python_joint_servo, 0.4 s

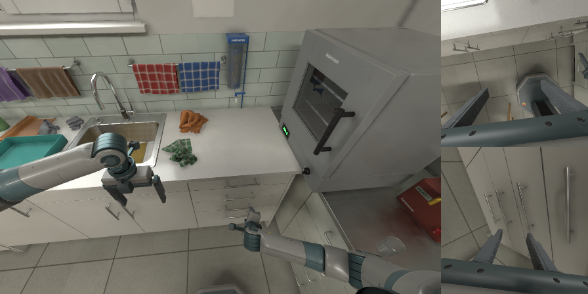R joints 15 30 -71 96 -20 -70 15, 504 -189 734, 66 -16 -73, 65 -37 66, 59. L joints 60 51 -70 129 73 -98 74, 455 242 1058, 0 0 -100, 0 -100 0, 128. Torso joints 902. Base. Head -5 45. Camera 136 -6 1629, 70 -6 -71, -9 -100 0
right.servo_j([0.263, 0.523, -1.231, 1.676, -0.352, -1.218, 0.258])
right.gripper.move(0.059)
left.servo_j([1.043, 0.893, -1.222, 2.259, 1.272, -1.716, 1.287])
left.gripper.move(0.128)
torso.move(0.902)
base.move(0.000, 0.000, 0.000)
head.move(-0.086, 0.787)

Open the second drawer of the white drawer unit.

right.servo_j([0.351, 0.475, -1.341, 1.437, -0.544, -0.990, 0.234])
right.gripper.move(0.047)
left.servo_j([1.044, 0.893, -1.222, 2.260, 1.273, -1.716, 1.287])
